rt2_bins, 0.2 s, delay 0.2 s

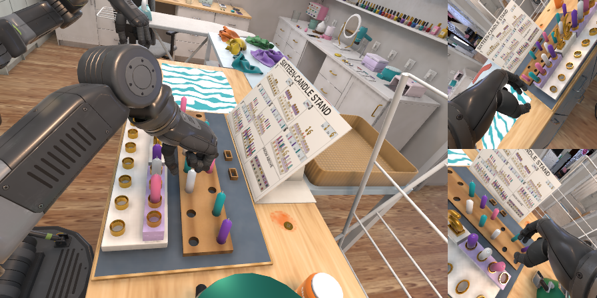R 546 -172 178, 2 3 -100, 95 30 2, 29, tips 15 25 125, 23 69 126, 6 69 125, -10 39 63, -21 39 57. L 406 294 217, 0 0 -100, -91 42 0, 28, tips 15 -25 125, 24 -68 126, 6 -68 125, -10 -41 66, -21 -40 59. Base. Camera 492 -510 508, 26 74 -62, 96 -17 20

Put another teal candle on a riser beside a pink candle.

0 151 129 110 127 130 114 177 128 128 128 128 128 128 128 128 128 128 129 129 128 128 128 128 128 128 128 128 128 178 128 128 128 128 128 128 128 128 128 128 128 128 128 128 128 128 128 128
